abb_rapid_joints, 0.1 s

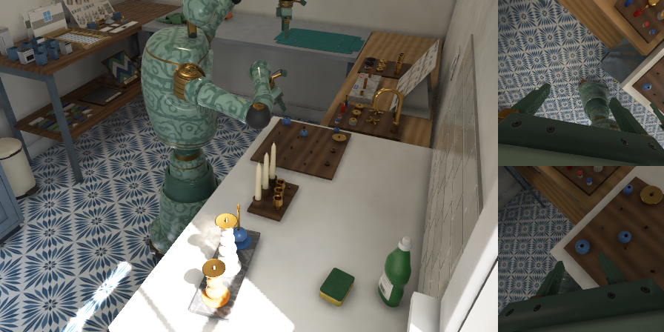R joints 87 40 -78 133 -150 101 28, 426 -78 119, 43 26 -87, 53 -85 0, 63. L joints 143 47 -117 87 163 -125 79, 481 308 314, 1 0 -100, 0 -100 0, 110. Torso joints 330. Base. Camera 254 -1670 945, 2 81 -59, 100 -3 1
T_ROB_R: MoveAbsJ [86.8,39.5,-78.1,132.9,-149.7,101.3,28.0], vmax, fine, tool0;
T_ROB_R: g_MoveTo 63.5;
T_ROB_L: MoveAbsJ [143.4,46.6,-116.6,86.7,162.8,-124.6,79.3], vmax, fine, tool0;
T_ROB_L: g_MoveTo 110.0;
Set_torso [330.1];
Set_base [0.0,0.0,0.0];

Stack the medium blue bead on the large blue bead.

T_ROB_R: MoveAbsJ [86.1,39.4,-78.5,132.5,-150.4,100.7,28.0], vmax, fine, tool0;
T_ROB_L: MoveAbsJ [143.3,46.6,-116.7,86.8,162.7,-124.5,79.3], vmax, fine, tool0;
Set_base [0.0,-0.2,0.0];
